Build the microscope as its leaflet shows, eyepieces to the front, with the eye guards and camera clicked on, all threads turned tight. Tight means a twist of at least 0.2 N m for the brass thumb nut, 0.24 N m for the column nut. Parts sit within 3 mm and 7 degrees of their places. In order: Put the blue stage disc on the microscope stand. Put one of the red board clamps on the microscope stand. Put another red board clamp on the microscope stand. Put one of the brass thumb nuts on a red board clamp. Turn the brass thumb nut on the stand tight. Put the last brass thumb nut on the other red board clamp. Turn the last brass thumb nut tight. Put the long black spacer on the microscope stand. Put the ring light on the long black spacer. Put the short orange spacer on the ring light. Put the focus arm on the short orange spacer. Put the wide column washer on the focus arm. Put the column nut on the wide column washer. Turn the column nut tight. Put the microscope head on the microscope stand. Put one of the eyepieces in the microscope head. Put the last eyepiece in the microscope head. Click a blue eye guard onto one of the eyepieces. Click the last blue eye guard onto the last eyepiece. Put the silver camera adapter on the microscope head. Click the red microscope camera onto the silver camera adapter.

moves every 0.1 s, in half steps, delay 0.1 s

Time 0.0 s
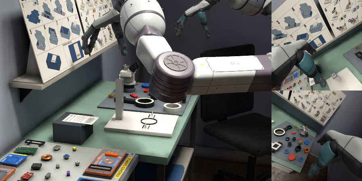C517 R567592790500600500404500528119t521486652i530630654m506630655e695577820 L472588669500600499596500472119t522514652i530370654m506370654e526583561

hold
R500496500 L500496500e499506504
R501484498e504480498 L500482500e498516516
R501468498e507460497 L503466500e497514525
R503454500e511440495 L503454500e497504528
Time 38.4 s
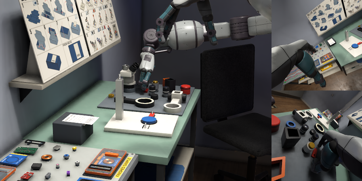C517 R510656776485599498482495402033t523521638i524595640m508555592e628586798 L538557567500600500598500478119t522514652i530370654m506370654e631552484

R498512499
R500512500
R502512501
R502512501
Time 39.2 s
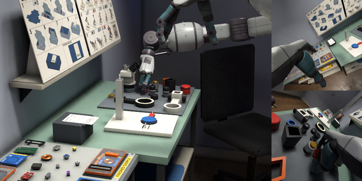C517 R510659775486599499482496402033t523521638i524595640m508555592e627587797 L538557567500600500598500478119t522514652i530370654m506370654e631552484

hold
hold
R499500502
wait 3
Rt501504495i501497495
R500502500t501505495i501495495
R500504500i501496497
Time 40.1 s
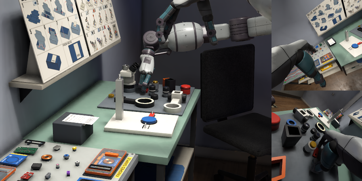C517 R510659776486599499482496402032t524522637i524594638m508555592e627587797 L538557567500600500598500478119t522514652i530370654m506370654e631552484

R500504500t500503499i501496500
Ri501495500
Ri500495500
Rt500503500i500495500
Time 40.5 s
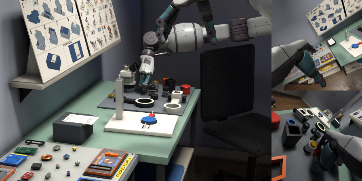C517 R510659776486599499482496402025t524526633i525589635m508555592e627587797 L538557567500600500598500478119t522514652i530370654m506370654e631552484

Rt500501500i500499500
Rt500503499i500498499m500500498
Rm500499496
R500502500t500504499i501496499
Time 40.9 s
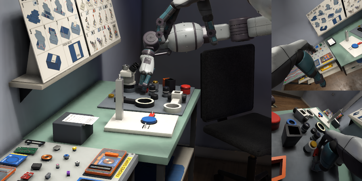C517 R510659776486599499482496402022t524528633i525586635m508555592e627587797 L538557567500600500598500478119t522514652i530370654m506370654e631552484

Rt500504499i501495499m500500496
R500494500m500500496
R500480500m500500496
R496462492500504500500m500500496
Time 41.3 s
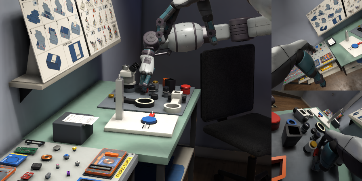C517 R510659776486599498482496402021t524528634i525586636m508554586e627587797 L538557567500600500598500478119t522514652i530370654m506370654e631552484

R490446476500512500500
R489436453500526500500m500500496e521470522
R492428433500542500500t500505499i500495498e534462532
R499432423502552501500t500503499i500497499m500501497e540452536
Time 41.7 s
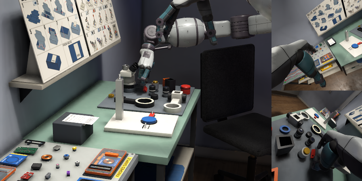C517 R509649771486599500473496404016t524531633i526582635m508554582e629583800 L537557567500600500598499478119t522514652i530370654m506370654e631552484

R506448420499552502500t500499501i500500501m500500512e537452531
R509472447499534502500t500501501i500497502m500500513
Rt500503501i500497501
Rt500504500i501495500
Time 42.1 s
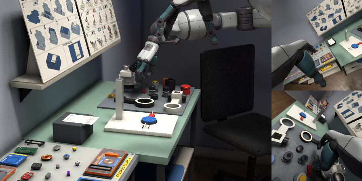C517 R509638757486599505444497417013t524533633i526580635m509554590e635574806 L538557567500600500598500478119t522514652i530370654m506370654e631553484

Rt500505500i501495500
R500502500i501495500
Rt500503500i500495500
Rt500503500i500495500
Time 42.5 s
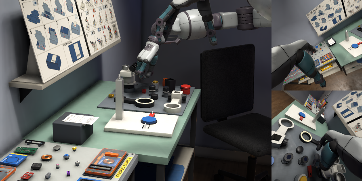C517 R509639757486599505443496418005t524538633i527574635m508554593e636574806 L537557567500600500598499478119t522514652i530370654m506370654e631553484

Rt500504500i501495500
R499500502t500504500i501495500
Rt500505500i501496500
Rt500505500i500497500
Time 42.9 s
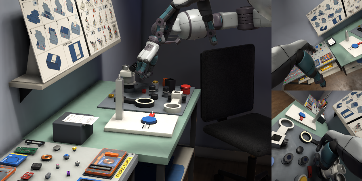C517 R509638757486599505443496418000t524542634i528568636m509554593e636574806 L538557567500600500598500478119t522514652i530370654m506370654e631553484

R499502504500498500500t500500499i499507500
R499508519500488500500t500495500i498511500
R500518534500474500500t500491500i498513500
R497532545500460500500t500489501i499511500
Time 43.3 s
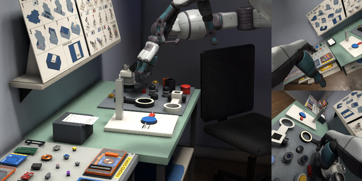C517 R509639758486599505446496416000t524544633i527572635m509554593e636575805 L538557567500600500598500478119t522514652i530370654m506370654e631553484

R497544549500450500500t500489501i499511500
R495552548498444499500t500489500i499511499
R496554544498450499500t499489502i498511502e440522457
R496550529500464500500t499491504i498509504
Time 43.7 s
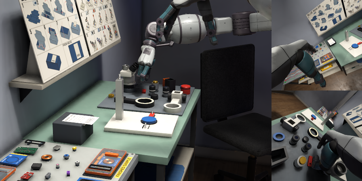C517 R509647768485599499476496403020t524530634i525587635m509554593e629581800 L538557567500600500598500478119t522514652i530370654m506370654e631553484

R497540518503480500500
R500522507i499502502
hold
hold
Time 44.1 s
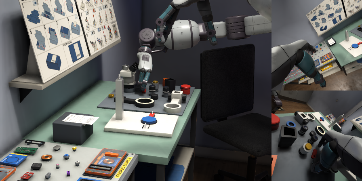C517 R508655772485599496493495400033t523521638i523596639m509554593e622584794 L537557567500600500598500478119t522514652i530370654m506370654e631553484

hold
R500502500
R500506500
R500508500
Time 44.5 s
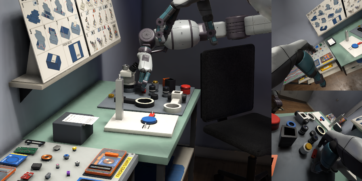C517 R508655772486599497493496400033t523521638i523596640m509554593e622584795 L538557567500600500598500478119t522514652i530370654m506370654e631553484

R499510502
R499512502
R500514500
R500514500
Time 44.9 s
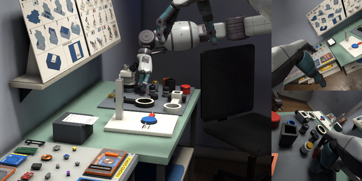C517 R508657772486599497493496400033t523521638i523596640m509554593e622585794 L538557567500600500598500478119t522514652i530370654m506370654e631553484

R500512500
R500512500
R500500500t500499501
hold
